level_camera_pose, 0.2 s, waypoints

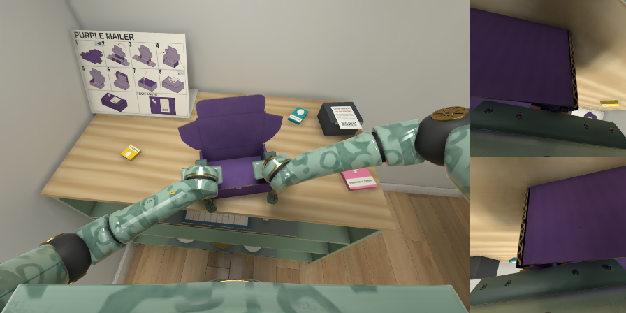R 107 575 374, -2 78 63, -98 9 -14, 22. L -105 575 343, -14 78 61, -99 -7 -14, 12. Base. Head 0 55. Camera 1399, 0 82 57, 100 0 0
R527644343498578563402509486022 L474644336486578561401493486012 B500500500 E500500

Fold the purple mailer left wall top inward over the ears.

R527647344498576565401510486022 L474647336485577562401492485022
